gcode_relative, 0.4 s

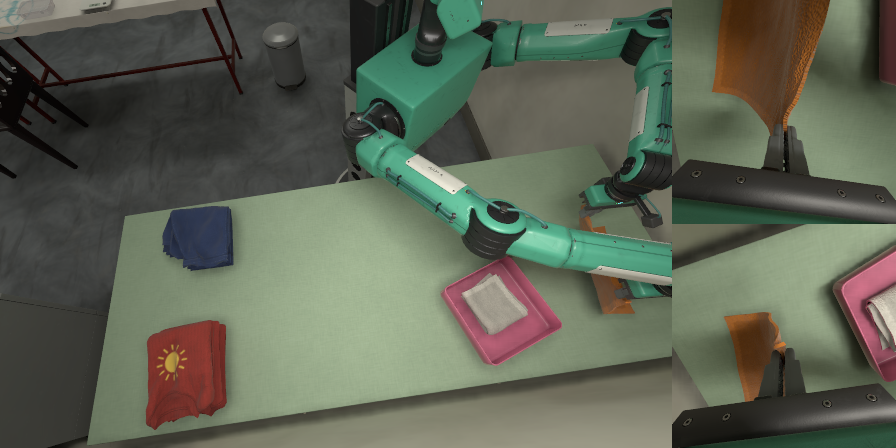R 789 -69 170, 4 5 -100, -63 -77 -6, 4. L 618 67 170, 3 5 -100, -64 -77 -6, 3. Base. Camera 450 -642 947, -34 23 -91, 68 73 -6

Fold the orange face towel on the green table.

T1 G91 G1 X-34.7 Y19.5 Z51.5 A-1.4 B1.1 C0.7 S0.0
T2 G91 G1 X-36.4 Y17.3 Z51.8 A-1.4 B0.9 C0.8 S0.0
